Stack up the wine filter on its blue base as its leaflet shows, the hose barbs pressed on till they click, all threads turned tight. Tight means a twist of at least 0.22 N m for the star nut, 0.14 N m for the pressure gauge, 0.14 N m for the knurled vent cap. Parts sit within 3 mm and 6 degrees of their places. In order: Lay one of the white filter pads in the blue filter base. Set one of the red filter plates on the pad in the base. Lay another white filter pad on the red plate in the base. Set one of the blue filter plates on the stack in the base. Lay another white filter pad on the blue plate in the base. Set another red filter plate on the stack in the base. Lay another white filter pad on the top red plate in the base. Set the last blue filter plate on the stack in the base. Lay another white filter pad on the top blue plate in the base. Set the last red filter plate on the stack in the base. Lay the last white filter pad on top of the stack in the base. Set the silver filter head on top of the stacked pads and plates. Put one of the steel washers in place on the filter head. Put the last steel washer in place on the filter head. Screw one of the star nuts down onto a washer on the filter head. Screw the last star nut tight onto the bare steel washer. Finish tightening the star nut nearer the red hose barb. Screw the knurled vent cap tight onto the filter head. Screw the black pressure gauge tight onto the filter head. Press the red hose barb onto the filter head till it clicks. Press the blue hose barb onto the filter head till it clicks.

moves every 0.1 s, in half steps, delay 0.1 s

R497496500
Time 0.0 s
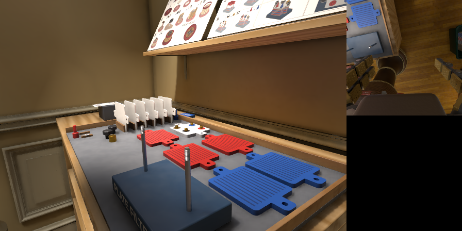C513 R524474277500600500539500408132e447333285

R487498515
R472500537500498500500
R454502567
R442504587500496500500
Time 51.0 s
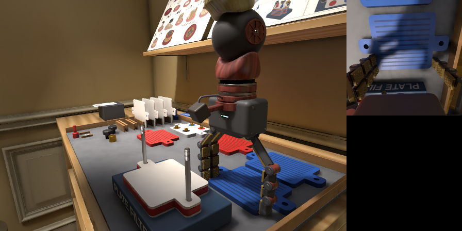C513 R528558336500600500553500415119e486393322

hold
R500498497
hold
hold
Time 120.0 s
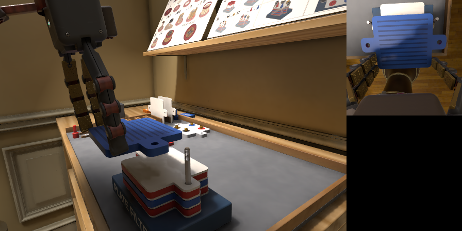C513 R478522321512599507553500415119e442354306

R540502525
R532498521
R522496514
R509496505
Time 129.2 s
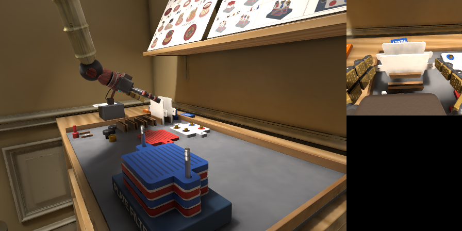C513 R479534479574550545552500415132e417407397

R516508506
R510502504
hold
hold
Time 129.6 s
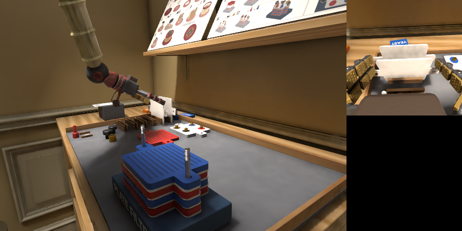C513 R483536481574550545552500415132e420410397

R498496496501500499483
hold
hold
hold
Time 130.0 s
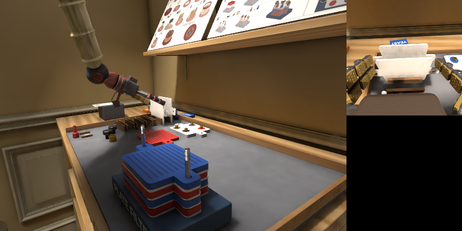C513 R483537481574550545552500415132e420411397

hold
hold
hold
hold
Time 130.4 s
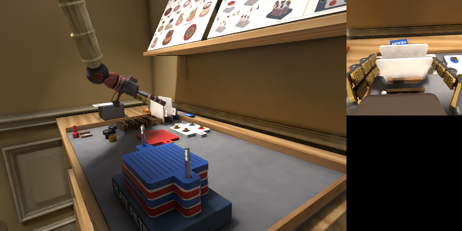C513 R483537481574550545552500415119e420411397

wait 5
Re501516493
Re499520486
Re499522483
Re497522482
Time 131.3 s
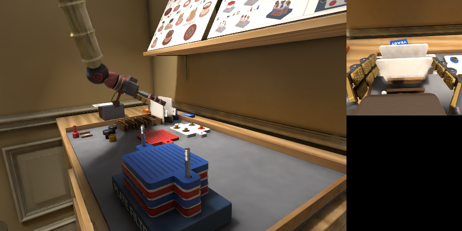C513 R483537481574550545552500415119e420411397

hold
Re497524479
Re496524478
Re497526476
Re497526476
Re497526476
Re497526476
Re496526475
Re496526475
R498494496
R498486496
R498474496
R500460497
R502450491500500503500
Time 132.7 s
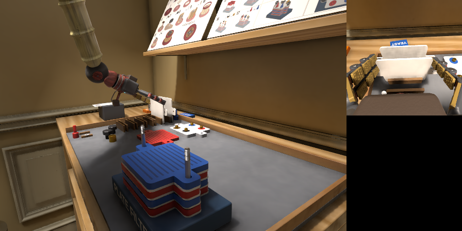C513 R483534481574550546552500415119e419407396

R509440463504500511500
R515434428507500519500
R521440401506500521500
R524454388503500518500
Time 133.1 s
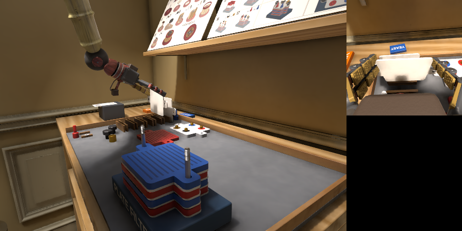C513 R484522472569554548553508415119e424389389

R527468385500500518500
R526474387498500517500
R526476387495498517500
R526480384494498516500
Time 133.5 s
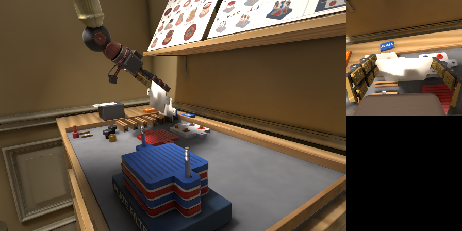C513 R489516449561562549552515416119e433374377

R527480382493498517500
R527482382491498519500
R527484382488498519500
R527488382487498521500
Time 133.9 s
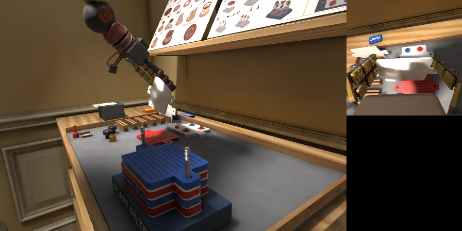C513 R494513426551572547552517417119e442362362

R525490381486498522500
R527490382486496522500
R527490382483496522500
R527492379480496525500
